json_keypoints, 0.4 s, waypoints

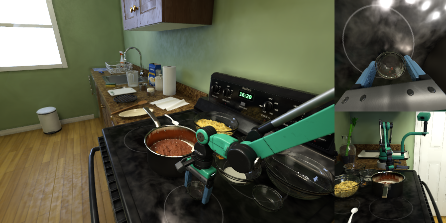R 337 71 24, -2 10 -99, 98 17 0, 58. Camera 82 297 417, 81 -42 -40, -46 -89 0
{"arm": {"points": [339.1, 58.5, 143.7, 298.4, 63.9, 24.4, 375.1, 77.5, 24.3]}}

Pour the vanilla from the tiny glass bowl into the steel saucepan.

{"arm": {"points": [339.1, 58.5, 140.0, 303.1, 64.7, 20.7, 370.5, 76.6, 20.6]}}
